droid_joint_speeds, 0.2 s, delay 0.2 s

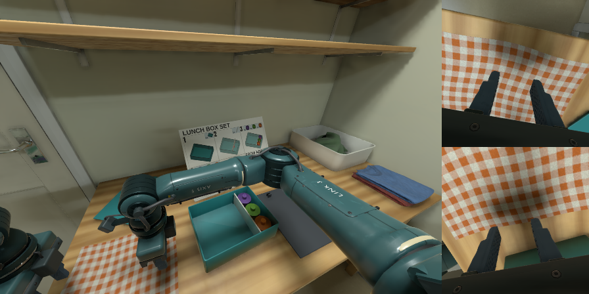R joints 83 4 -90 101 -97 91 4, 341 71 79, 0 0 -100, 100 6 0, 42. L joints 122 72 -133 132 -92 74 -30, 329 290 78, 1 0 -100, 100 7 1, 42. Torso joints 326. Base. Camera 117 -23 500, 84 -23 -49, -26 -97 0

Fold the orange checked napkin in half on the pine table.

[-0.14, -0.02, -0.15, -0.11, -0.16, -0.15, -0.05, 0.62, -0.60, 0.00, 0.29, -0.11, -0.30, -0.12, 0.03, 0.61, -0.005, 0.000, 0.000, 0.00]
